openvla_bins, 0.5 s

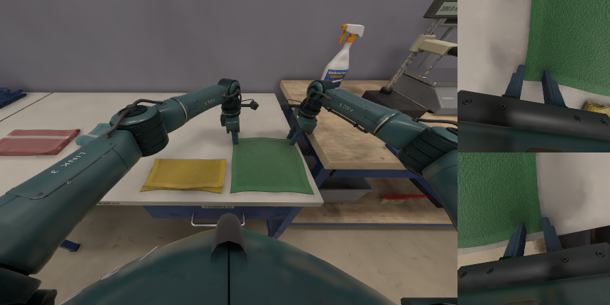R 260 -54 635, -15 68 71, 2 -72 69, 28. L 29 -58 639, 14 70 70, -3 71 -70, 30. Base. Head 0 46. Camera 1253, 0 -70 -72

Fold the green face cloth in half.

129 131 129 129 130 128 59 128 130 128 128 128 128 55 128 128 128 128 128
